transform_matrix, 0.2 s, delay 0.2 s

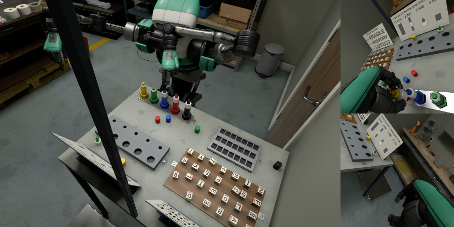R 548 -408 1062, 0 -1 -100, 90 43 0, 17, tips 15 24 124, 15 69 125, 6 43 74, -10 40 66, -22 39 60. L 399 73 1035, 0 0 -100, -90 -45 0, 20, tips 15 -28 124, 24 -62 125, 6 -64 125, -10 -42 56, -22 -41 51. Base. Camera 1084 399 1639, -61 -26 -75, -43 90 3
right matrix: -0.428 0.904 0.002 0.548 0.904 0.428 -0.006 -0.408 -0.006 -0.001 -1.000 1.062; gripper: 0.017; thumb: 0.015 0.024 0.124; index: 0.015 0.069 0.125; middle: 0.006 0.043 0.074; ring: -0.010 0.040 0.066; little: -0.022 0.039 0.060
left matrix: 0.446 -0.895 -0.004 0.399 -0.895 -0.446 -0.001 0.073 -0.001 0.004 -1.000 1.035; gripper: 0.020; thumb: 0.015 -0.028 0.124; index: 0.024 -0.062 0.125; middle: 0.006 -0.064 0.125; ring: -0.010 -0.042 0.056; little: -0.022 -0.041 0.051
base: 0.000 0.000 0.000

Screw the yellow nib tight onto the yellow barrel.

right matrix: -0.428 0.904 0.001 0.548 0.904 0.428 -0.005 -0.408 -0.005 -0.001 -1.000 1.062; middle: 0.006 0.044 0.075; ring: -0.010 0.040 0.065; little: -0.021 0.039 0.060
left matrix: 0.852 -0.524 0.003 0.400 -0.524 -0.852 0.001 -0.023 0.002 -0.003 -1.000 1.013; gripper: 0.006; thumb: 0.017 -0.042 0.121; index: 0.023 -0.055 0.123; middle: 0.006 -0.058 0.122; ring: -0.011 -0.042 0.057; little: -0.021 -0.041 0.052
